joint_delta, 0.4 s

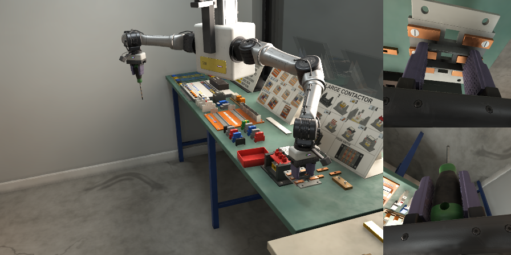R joints 97 56 -85 124 99 -97 -141, 419 -240 315, 0 0 -100, 49 -87 0, 31. L joints 67 84 -92 59 101 -67 40, 358 770 92, 0 0 -100, 92 -39 0, 48. Torso joints 395. Base. Camera 1296 1376 763, -55 -73 -40, -78 62 -7

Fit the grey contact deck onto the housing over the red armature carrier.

R500500500500500499500469 L522617537767424463666490
